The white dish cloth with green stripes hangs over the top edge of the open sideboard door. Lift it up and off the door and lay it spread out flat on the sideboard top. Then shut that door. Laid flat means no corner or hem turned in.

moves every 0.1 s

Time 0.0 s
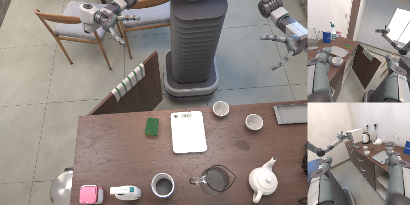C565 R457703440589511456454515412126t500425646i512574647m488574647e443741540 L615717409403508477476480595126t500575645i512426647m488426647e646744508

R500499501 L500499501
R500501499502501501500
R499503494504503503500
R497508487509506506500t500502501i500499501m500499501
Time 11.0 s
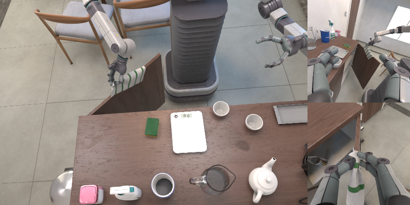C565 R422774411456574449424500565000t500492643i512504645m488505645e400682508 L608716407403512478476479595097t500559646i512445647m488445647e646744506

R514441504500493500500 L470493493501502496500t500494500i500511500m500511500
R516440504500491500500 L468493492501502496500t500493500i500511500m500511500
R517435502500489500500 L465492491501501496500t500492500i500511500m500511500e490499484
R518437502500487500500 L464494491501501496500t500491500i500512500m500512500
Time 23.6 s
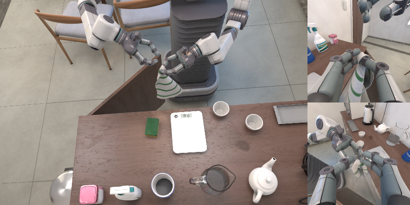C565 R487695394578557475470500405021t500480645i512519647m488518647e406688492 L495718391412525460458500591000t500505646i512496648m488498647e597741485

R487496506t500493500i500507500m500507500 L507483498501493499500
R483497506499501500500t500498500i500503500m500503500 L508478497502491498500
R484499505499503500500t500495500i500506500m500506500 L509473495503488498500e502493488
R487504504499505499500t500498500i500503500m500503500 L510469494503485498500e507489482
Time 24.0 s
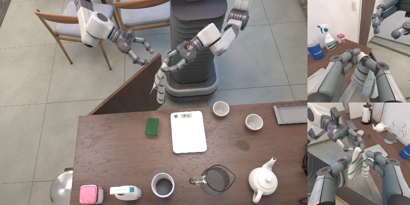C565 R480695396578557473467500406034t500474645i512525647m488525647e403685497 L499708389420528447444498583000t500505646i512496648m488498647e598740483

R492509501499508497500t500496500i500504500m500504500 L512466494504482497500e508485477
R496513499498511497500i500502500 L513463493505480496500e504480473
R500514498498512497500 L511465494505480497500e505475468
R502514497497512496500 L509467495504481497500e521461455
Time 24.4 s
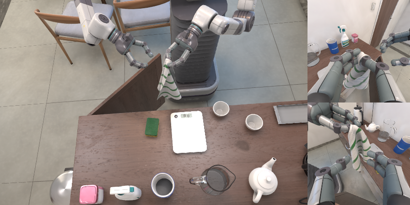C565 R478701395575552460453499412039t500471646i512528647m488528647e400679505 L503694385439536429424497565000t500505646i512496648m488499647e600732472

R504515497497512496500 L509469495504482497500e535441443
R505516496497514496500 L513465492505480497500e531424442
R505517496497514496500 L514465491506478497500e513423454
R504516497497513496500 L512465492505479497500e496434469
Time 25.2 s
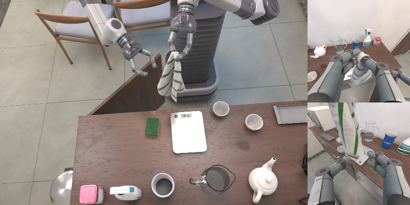C565 R479712391563542435428500430040t500471646i512528647m488528647e399671511 L511673378480546414402500522000t500505646i512496648m488499646e607689445

R502499501500501500500
hold
L501499502500500500500
hold
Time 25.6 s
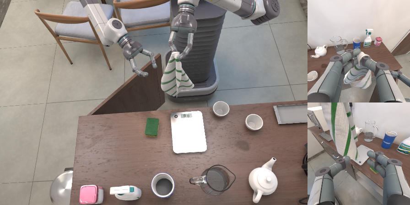C565 R479712390563543435428500430040t500471646i512528647m488528647e399671511 L512673378481547414402500522000t500505646i512496648m488499646e606688445

hold
hold
R501499502
hold
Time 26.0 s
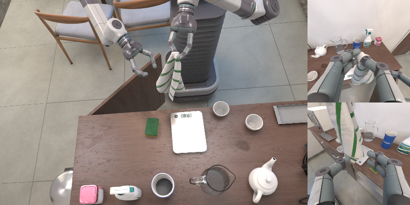C565 R479713391563543435428500430040t500471646i512528647m488528647e399671511 L512673378481547414402500522000t500505646i512496648m488499646e606688445

hold
hold
hold
hold
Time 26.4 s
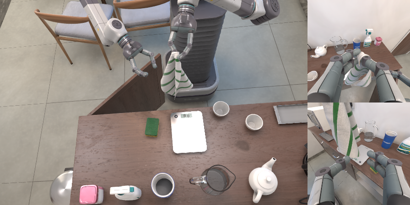C565 R479713391563543435428500430040t500471646i512528647m488528647e399671511 L512673378481547414402500522000t500505646i512496648m488499646e606688445

hold
hold
hold
hold
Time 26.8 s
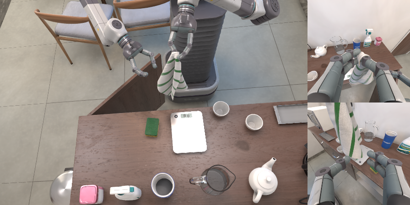C565 R479713391563543435428500430040t500471646i512528647m488528647e399671511 L512673378481547414402500522000t500505646i512496648m488499646e606688445

hold
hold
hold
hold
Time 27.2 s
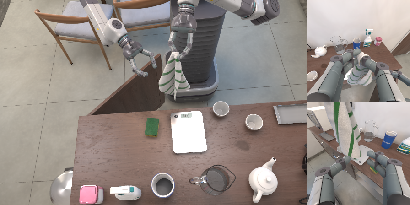C565 R479713391563543435428500430040t500471646i512528647m488528647e399671511 L512673378481547414402500522000t500505646i512496648m488499646e606688445

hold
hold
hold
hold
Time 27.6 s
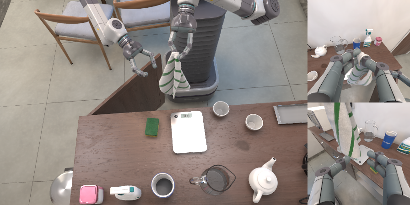C565 R479713391563543435428500430040t500471646i512528647m488528647e399671511 L512673378481547414402500522000t500505646i512496648m488499646e606688445

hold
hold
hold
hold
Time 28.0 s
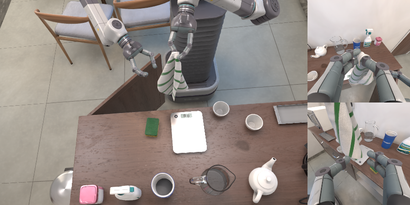C565 R479713391563543435428500430040t500471646i512528647m488528647e399671511 L512673378481547414402500522000t500505646i512496648m488499646e606688445

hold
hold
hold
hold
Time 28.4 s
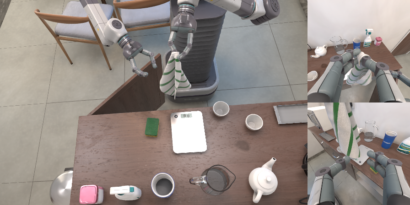C565 R479713391563543435428500430040t500471646i512528647m488528647e399671511 L512673378481547414402500522000t500505646i512496648m488499646e606688445

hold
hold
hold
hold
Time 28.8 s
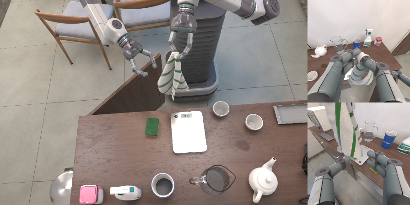C565 R479713391563543435428500430040t500471646i512528647m488528647e399671511 L512673378481547414402500522000t500505646i512496648m488499646e606688445

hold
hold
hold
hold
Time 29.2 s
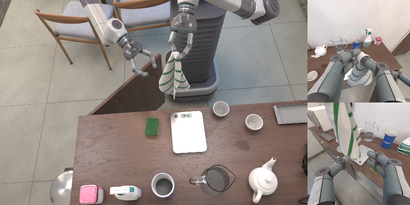C565 R479713391563543435428500430040t500471646i512528647m488528647e399671511 L512673378481547414402500522000t500505646i512496648m488499646e606688445

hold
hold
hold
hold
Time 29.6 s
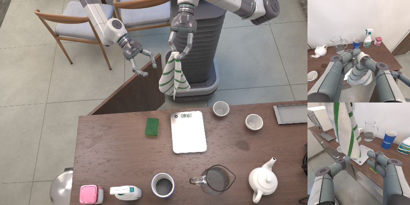C565 R479713391563543435428500430040t500471646i512528647m488528647e399671511 L512673378481547414402500522000t500505646i512496648m488499646e606688445

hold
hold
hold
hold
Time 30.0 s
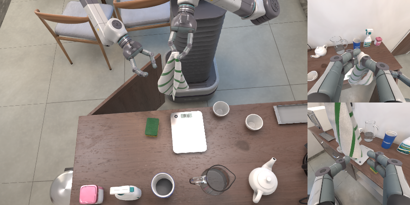C565 R479713391563543435428500430040t500471646i512528647m488528647e399671511 L512673378481547414402500522000t500505646i512496648m488499646e606688445

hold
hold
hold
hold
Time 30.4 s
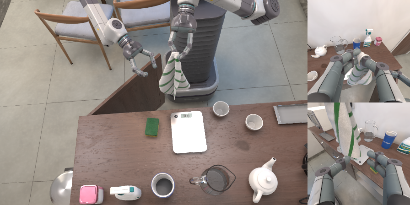C565 R479713391563543435428500430040t500471646i512528647m488528647e399671511 L512673378481547414402500522000t500505646i512496648m488499646e606688445

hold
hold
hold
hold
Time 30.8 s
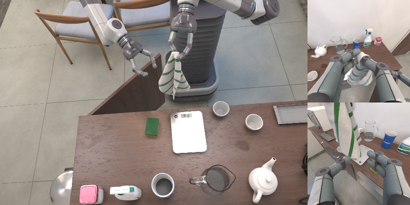C565 R479713391563543435428500430040t500471646i512528647m488528647e399671511 L512673378481547414402500522000t500505646i512496648m488499646e606688445

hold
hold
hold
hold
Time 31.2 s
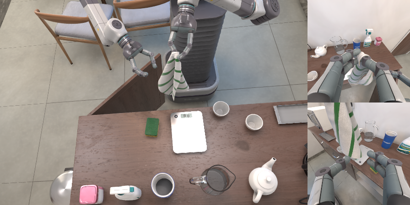C565 R479713391563543435428500430040t500471646i512528647m488528647e399671511 L512673378481547414402500522000t500505646i512496648m488499646e606688445

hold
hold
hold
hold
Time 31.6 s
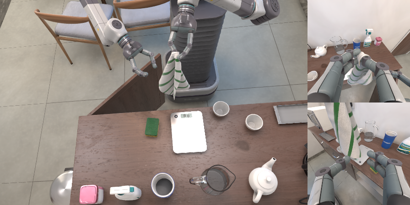C565 R479713391563543435428500430040t500471646i512528647m488528647e399671511 L512673378481547414402500522000t500505646i512496648m488499646e606688445

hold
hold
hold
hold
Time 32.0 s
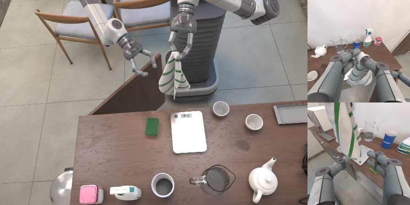C565 R479713391563543435428500430040t500471646i512528647m488528647e399671511 L512673378481547414402500522000t500505646i512496648m488499646e606688445

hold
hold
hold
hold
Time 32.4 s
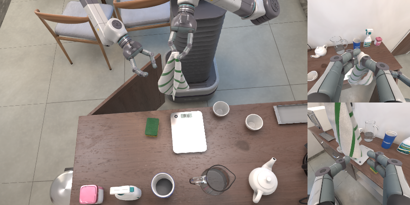C565 R479713391563543435428500430040t500471646i512528647m488528647e399671511 L512673378481547414402500522000t500505646i512496648m488499646e606688445

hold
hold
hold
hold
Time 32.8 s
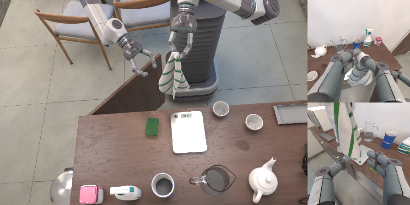C565 R479713391563543435428500430040t500471646i512528647m488528647e399671511 L512673378481547414402500522000t500505646i512496648m488499646e606688445

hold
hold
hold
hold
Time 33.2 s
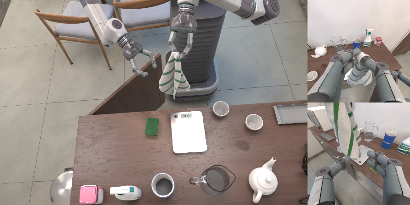C565 R479713391563543435428500430040t500471646i512528647m488528647e399671511 L512673378481547414402500522000t500505646i512496648m488499646e606688445

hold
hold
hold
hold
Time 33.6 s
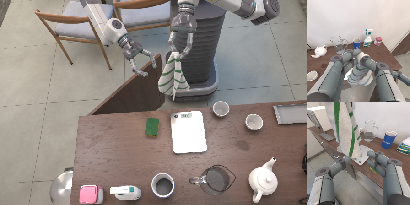C565 R479713391563543435428500430040t500471646i512528647m488528647e399671511 L512673378481547414402500522000t500505646i512496648m488499646e606688445

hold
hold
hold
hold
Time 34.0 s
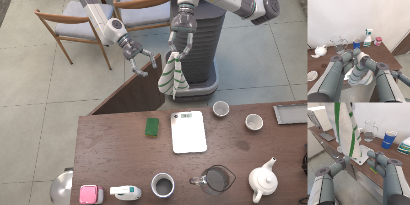C565 R479713391563543435428500430040t500471646i512528647m488528647e399671511 L512673378481547414402500522000t500505646i512496648m488499646e606688445

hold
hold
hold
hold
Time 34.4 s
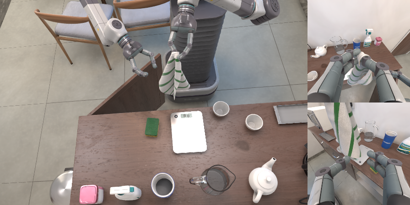C565 R479713391563543435428500430040t500471646i512528647m488528647e399671511 L512673378481547414402500522000t500505646i512496648m488499646e606688445

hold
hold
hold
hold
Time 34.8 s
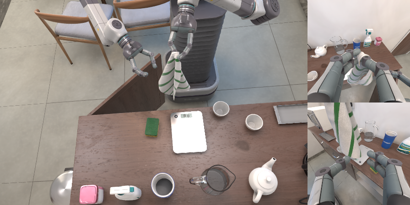C565 R479713391563543435428500430040t500471646i512528647m488528647e399671511 L512673378481547414402500522000t500505646i512496648m488499646e606688445

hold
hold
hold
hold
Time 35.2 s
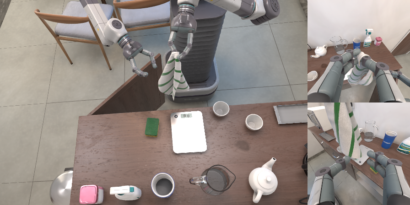C565 R479713391563543435428500430040t500471646i512528647m488528647e399671511 L512673378481547414402500522000t500505646i512496648m488499646e606688445

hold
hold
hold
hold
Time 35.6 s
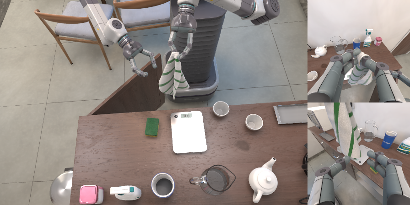C565 R479713391563543435428500430040t500471646i512528647m488528647e399671511 L512673378481547414402500522000t500505646i512496648m488499646e606688445

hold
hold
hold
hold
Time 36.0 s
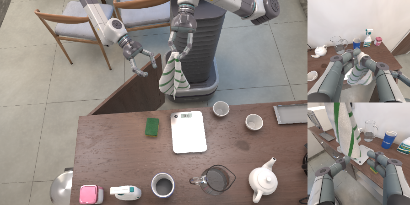C565 R479713391563543435428500430040t500471646i512528647m488528647e399671511 L512673378481547414402500522000t500505646i512496648m488499646e606688445

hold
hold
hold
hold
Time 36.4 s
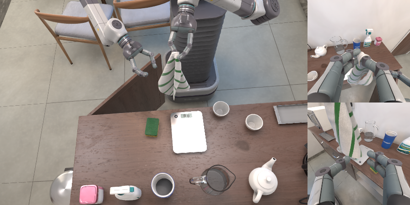C565 R479713391563543435428500430040t500471646i512528647m488528647e399671511 L512673378481547414402500522000t500505646i512496648m488499646e606688445

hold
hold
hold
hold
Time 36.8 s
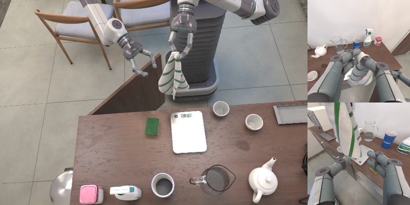C565 R479713391563543435428500430040t500471646i512528647m488528647e399671511 L512673378481547414402500522000t500505646i512496648m488499646e606688445

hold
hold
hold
L501498502500501500500e502497499
R501498502499498500500 L502498503500503500500e507494498
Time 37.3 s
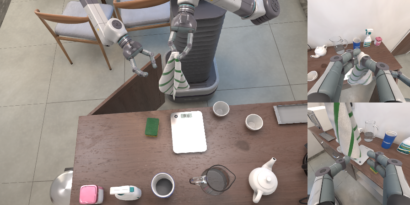C565 R479713391563543435428500430040t500471646i512528647m488528647e399671511 L512673378480547414402500522000t500505646i512496648m488499646e607688444

R502499502499497500500 L503498503500506500500e513495499
R502500501500496500500 L504498504500509500500e517496499
R503500501500495500500 L505498505500512500500e522495500
R503500502500494500500 L505499505500514500500e526495501
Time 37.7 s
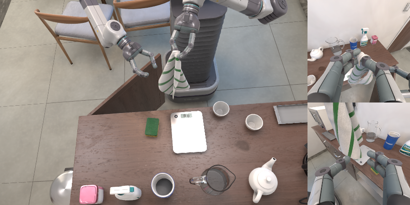C565 R480713391567542439432500426040t500471646i512528647m488528647e399674510 L512673379470547417406500534000t500505646i512496648m488499647e614686444

R503499502500492500500 L506498505500517500500e527499503
R503501502500491500500 L507499507500519500500
R503502501500490500500 L507499507500521500500t500476485
R504502501500490500500i500501500 L507499507500523500500
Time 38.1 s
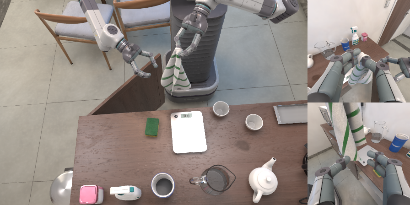C565 R481714391574542447442500418040t500471646i512528647m488528647e400680508 L514673382449547428418501558000t500505646i512497648m488499647e626687445

R504502502500489500500 L508498506500524501500
R504502502500489500500 L508498506500524501500
R504501502500489501500 L507499507500524500500
R504502502500489501500t500499500m500501500 L507499507500524500500e502513504
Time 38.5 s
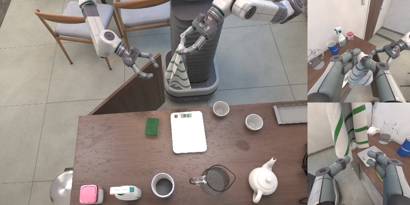C565 R483716391581542460456500410040t500471646i512529647m488528647e403688504 L516673384428547450443500582000t500504646i512497648m488499647e633691448

R504501501500490500500 L506499506500523500500
R504502501500491500500 L505498506500521501500
R503500501500492500500 L505498505499518501500
R503500502500493500500 L505499505499516500500
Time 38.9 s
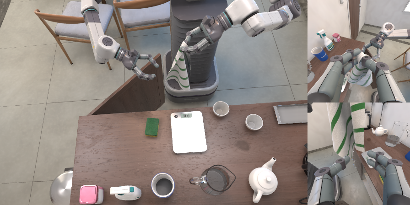C565 R484717391586542470467500406041t500470646i512529647m488529647e405694499 L518673386416547471467499594000t500504645i512497647m488499647e632695449

R503500502500494500500 L503499505500513500500
R503500502500495500500 L503498504500510500500
R502499502500497500500 L502499503500507500500
R501498502499498500500 L502499503500505500500
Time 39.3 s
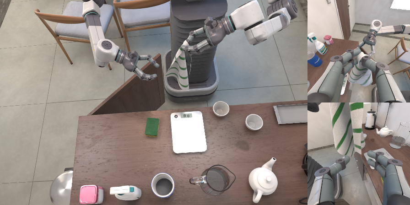C565 R485717392588542477475500403041t500470646i512529647m488529647e407696496 L519673388413547486484500599000t500504645i512497647m488499647e629696448

R501499501
hold
hold
hold
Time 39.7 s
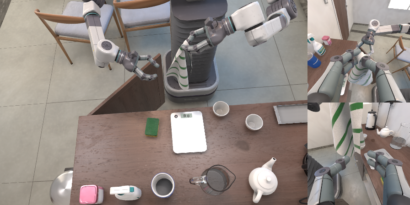C565 R485717392588542478476499403041t500470646i512529647m488529647e407697496 L519673388412547489487500599000t500504645i512497647m488499647e629696448

hold
hold
hold
hold
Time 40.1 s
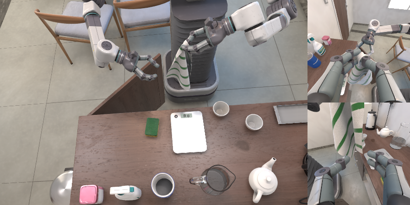C565 R485717392588542478476499403041t500470646i512529647m488529647e407697496 L519673388412547489487499599000t500504645i512497647m488499647e629696448

hold
hold
hold
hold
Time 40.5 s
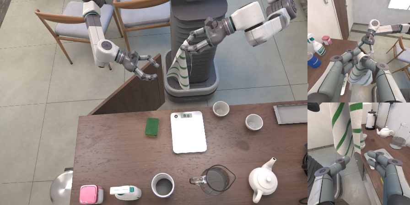C565 R485717392588542478476499403041t500470646i512529647m488529647e407697496 L519673388412547489487500599000t500504645i512497647m488499647e629696448

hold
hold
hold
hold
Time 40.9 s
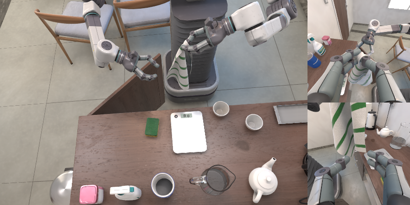C565 R485717392588542478476499403041t500470646i512529647m488529647e407697496 L519673388412547489487500599000t500504645i512497647m488499647e629696448

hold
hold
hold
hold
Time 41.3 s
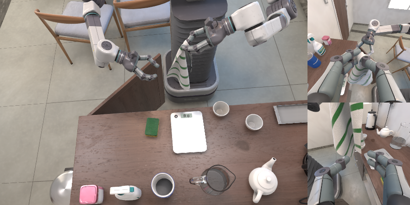C565 R485717392588542478476499403041t500470646i512529647m488529647e407697496 L519673388412547489487500599000t500504645i512497648m488499647e629696448

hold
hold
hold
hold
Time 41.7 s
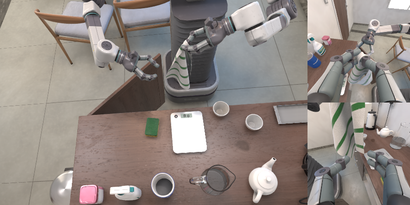C565 R485717392588542478476499403041t500470646i512529647m488529647e407697496 L519673388412547489487500599000t500504645i512497648m488499647e629696448

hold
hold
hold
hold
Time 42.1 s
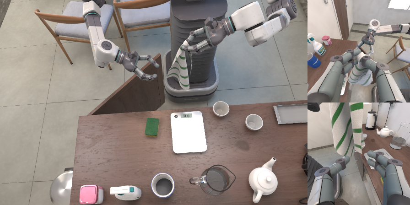C565 R485717392588542478476499403041t500470646i512529647m488529647e407697496 L519673388412547489487500599000t500504645i512497648m488499647e629696448

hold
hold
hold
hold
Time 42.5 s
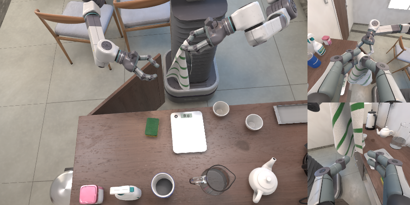C565 R485717392588542478476499403041t500470646i512529647m488529647e407697496 L519673388412547489487500599000t500504645i512497648m488499647e629696448

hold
R505500500500499500500
R511503497501498501500
R517506495501497501500
R521507493500496500500t500502500i500498500m500498500
